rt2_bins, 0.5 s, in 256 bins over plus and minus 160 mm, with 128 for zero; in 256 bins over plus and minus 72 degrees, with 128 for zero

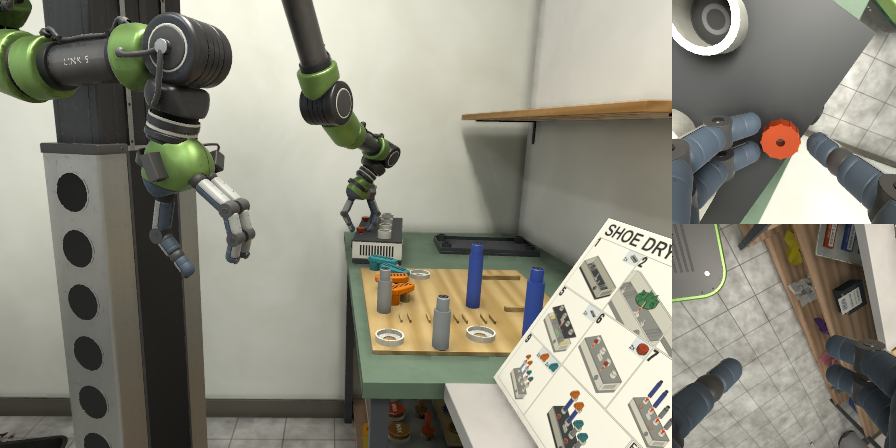R 199 -218 239, 37 0 -93, 93 0 37, 60, tips 0 -39 145, 12 38 146, -12 38 146. L 131 664 95, 0 1 -100, -81 -59 0, 33, tips 0 25 145, 12 -25 146, -12 -24 147. Base. Camera 520 -685 396, -32 92 -21, 94 33 1

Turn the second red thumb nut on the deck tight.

0 128 128 128 128 128 128 134 128 128 128 128 128 128 128 128 128 131 127 128 129 127 230 189 128 128 128 128 128 128 128 128 128 128 128 128
